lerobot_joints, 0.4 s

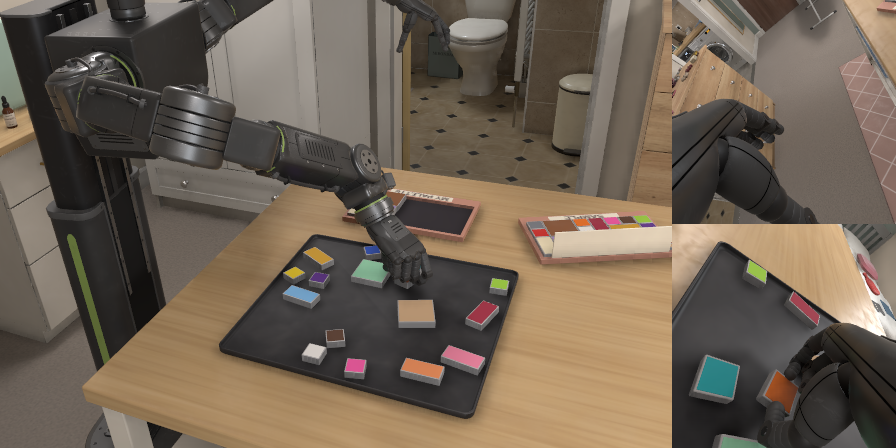R joints 99 36 -125 97 -127 65 -72, 584 -211 867, 0 0 -100, 86 -51 0, 13, tips 15 21 91, 14 57 91, 5 37 57, -9 34 52, -17 33 47. L joints 125 69 -113 105 76 -71 49, 539 359 1091, 0 0 -100, -98 -20 0, 81, tips 13 10 103, 18 -89 104, 3 -90 105, -11 -90 102, -24 -88 86. Torso joints 702. Base. Camera 704 -1088 1496, -22 83 -50, 97 23 -5
{"right_j1.pos": 99.2, "right_j2.pos": 36.1, "right_j3.pos": -125.0, "right_j4.pos": 97.0, "right_j5.pos": -127.2, "right_j6.pos": 65.2, "right_j7.pos": -72.4, "right_grip.pos": 16, "right_thumb_x.pos": 14.6, "right_thumb_y.pos": 20.9, "right_thumb_z.pos": 90.6, "right_index_x.pos": 14.4, "right_index_y.pos": 56.5, "right_index_z.pos": 91.1, "right_middle_x.pos": 5.2, "right_middle_y.pos": 36.9, "right_middle_z.pos": 57.2, "right_ring_x.pos": -8.5, "right_ring_y.pos": 34.1, "right_ring_z.pos": 51.6, "right_little_x.pos": -17.2, "right_little_y.pos": 32.8, "right_little_z.pos": 46.9, "left_j1.pos": 124.6, "left_j2.pos": 69.3, "left_j3.pos": -112.5, "left_j4.pos": 105.2, "left_j5.pos": 76.5, "left_j6.pos": -71.4, "left_j7.pos": 48.9, "left_grip.pos": 100, "left_thumb_x.pos": 12.7, "left_thumb_y.pos": 10.3, "left_thumb_z.pos": 103.3, "left_index_x.pos": 17.7, "left_index_y.pos": -89.0, "left_index_z.pos": 104.3, "left_middle_x.pos": 3.3, "left_middle_y.pos": -89.5, "left_middle_z.pos": 105.2, "left_ring_x.pos": -10.5, "left_ring_y.pos": -90.1, "left_ring_z.pos": 102.1, "left_little_x.pos": -23.7, "left_little_y.pos": -87.9, "left_little_z.pos": 85.7, "t1.pos": 701.8, "forward.pos": 0.0, "left.pos": 0.0, "turn_left.pos": 0.0}

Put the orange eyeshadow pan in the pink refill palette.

{"right_j1.pos": 102.0, "right_j2.pos": 29.4, "right_j3.pos": -121.0, "right_j4.pos": 99.2, "right_j5.pos": -122.9, "right_j6.pos": 69.9, "right_j7.pos": -73.1, "right_grip.pos": 0, "right_thumb_x.pos": 14.6, "right_thumb_y.pos": 27.5, "right_thumb_z.pos": 88.2, "right_index_x.pos": 15.6, "right_index_y.pos": 49.3, "right_index_z.pos": 88.3, "right_middle_x.pos": 5.2, "right_middle_y.pos": 37.0, "right_middle_z.pos": 53.5, "right_ring_x.pos": -8.4, "right_ring_y.pos": 35.0, "right_ring_z.pos": 48.6, "right_little_x.pos": -17.3, "right_little_y.pos": 32.8, "right_little_z.pos": 44.4, "left_j1.pos": 124.5, "left_j2.pos": 69.3, "left_j3.pos": -112.6, "left_j4.pos": 105.1, "left_j5.pos": 76.5, "left_j6.pos": -71.3, "left_j7.pos": 48.8, "left_grip.pos": 100, "left_thumb_x.pos": 12.7, "left_thumb_y.pos": 10.3, "left_thumb_z.pos": 103.3, "left_index_x.pos": 17.7, "left_index_y.pos": -89.0, "left_index_z.pos": 104.3, "left_middle_x.pos": 3.3, "left_middle_y.pos": -89.5, "left_middle_z.pos": 105.2, "left_ring_x.pos": -10.5, "left_ring_y.pos": -90.1, "left_ring_z.pos": 102.1, "left_little_x.pos": -23.7, "left_little_y.pos": -87.9, "left_little_z.pos": 85.7, "t1.pos": 701.9, "forward.pos": -0.1, "left.pos": 0.0, "turn_left.pos": 0.0}
